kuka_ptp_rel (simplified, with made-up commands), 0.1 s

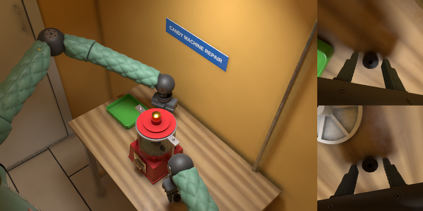R joints 89 55 -92 126 87 -88 -5, 615 -199 33, 0 1 -100, -97 23 1, 50. L joints 107 34 -117 94 102 -72 80, 840 148 31, 0 0 -100, 43 -90 0, 48. Torso joints 445. Base. Camera 206 -578 1121, 44 53 -73, 77 -63 1

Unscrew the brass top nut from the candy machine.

R: PTP_REL {A1 1.44, A2 -0.26, A3 0.92, A4 0.19, A5 1.56, A6 -1.32, A7 5.79}
R: GRIP(50.7)
L: PTP_REL {A1 1.19, A2 0.70, A3 0.27, A4 1.03, A5 0.61, A6 -0.97, A7 -1.82}
L: GRIP(57.8)
SET_torso({t1 1.4})
